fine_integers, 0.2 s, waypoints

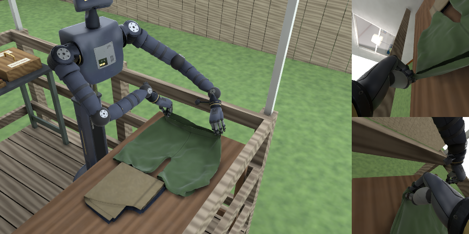R 355 207 117, -1 10 -99, 58 81 8, 0, tips 16 42 124, 21 52 126, 5 48 126, -12 47 122, -28 49 109. L 688 247 116, 42 -7 -91, -39 89 -25, 0, tips 15 -39 125, 21 -51 126, 5 -48 126, -12 -47 122, -28 -49 109. Base. Camera 1376 -970 1224, -51 63 -59, 77 63 2
35516,20741,11719,-9341,-29543,-1500,0,1614,4230,12391,2126,5166,12605,469,4837,12576,-1238,4669,12207,-2801,4920,10944,68801,24655,11604,-6206,26580,-2377,0,1538,-3888,12474,2128,-5059,12574,451,-4797,12617,-1220,-4737,12187,-2791,-4935,10925,0,0,0

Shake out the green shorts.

35267,21831,11219,-9538,-29753,-1201,0,2143,8294,9855,1813,2416,11180,588,3438,11728,-1235,4650,12198,-2755,4958,10942,68552,25745,11104,-6228,26516,-1991,0,2159,-8265,9830,1825,-2472,11178,514,-3422,11804,-1219,-4757,12185,-2786,-4958,10924,-3,0,-5
